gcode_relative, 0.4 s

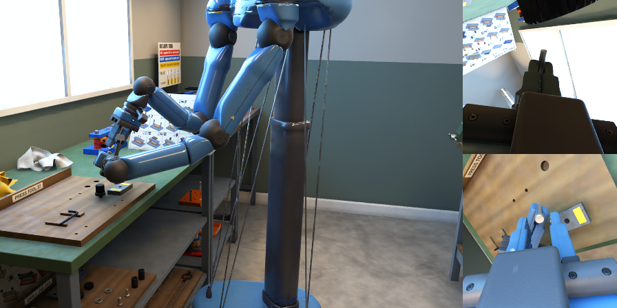R 554 -36 1024, 50 -1 -87, -78 -45 -44, 28. L 581 -27 978, -1 -100 -9, 87 -5 50, 6. Base. Camera 784 1491 1376, -39 -89 -24, -92 40 2

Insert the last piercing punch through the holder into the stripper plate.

T1 G91 G1 X0.3 Y-0.8 Z1.4
T2 G91 G1 X0.4 Y-1.0 Z0.4 A0.0 B0.0 C0.0 S0.1
